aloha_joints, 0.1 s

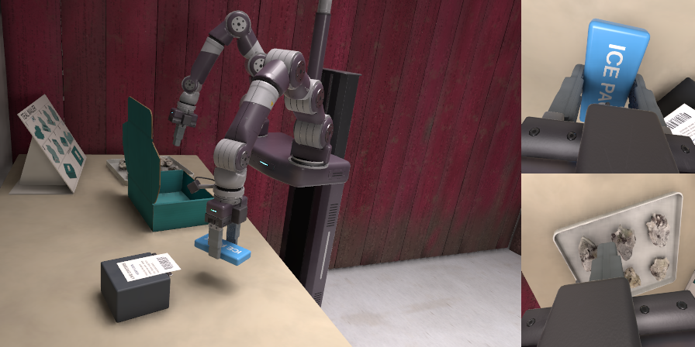R joints 20 0 23 132 17 14 -126, 337 -269 161, 21 0 -98, 98 0 21, 0. L joints 30 45 6 88 0 40 87, 459 418 93, 0 0 -100, 89 45 0, 55. Torso joints 676. Base. Camera 859 1165 551, -51 -80 -30, -86 50 11
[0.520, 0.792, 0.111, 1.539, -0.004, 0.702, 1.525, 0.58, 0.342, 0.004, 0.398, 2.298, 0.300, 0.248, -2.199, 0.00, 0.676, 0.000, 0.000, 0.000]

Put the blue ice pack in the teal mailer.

[0.495, 0.755, 0.127, 1.584, 0.004, 0.673, 1.526, 0.50, 0.344, 0.004, 0.400, 2.297, 0.304, 0.248, -2.205, 0.00, 0.676, 0.000, 0.000, 0.000]
